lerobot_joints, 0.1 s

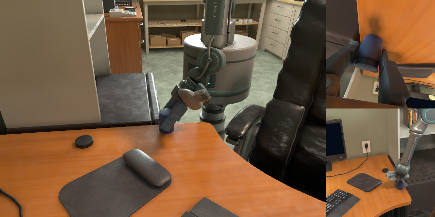R joints -26 50 112 -82 31 147, 567 112 32, 39 -37 -84, 70 71 1, 53. Torso joints 177. Camera 1096 528 468, -68 -55 -48, -63 78 -1
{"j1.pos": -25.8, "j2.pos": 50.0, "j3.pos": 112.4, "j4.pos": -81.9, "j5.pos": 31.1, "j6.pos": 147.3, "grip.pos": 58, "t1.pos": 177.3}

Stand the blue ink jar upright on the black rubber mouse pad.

{"j1.pos": -25.8, "j2.pos": 50.0, "j3.pos": 112.3, "j4.pos": -81.9, "j5.pos": 31.2, "j6.pos": 147.3, "grip.pos": 45, "t1.pos": 177.3}
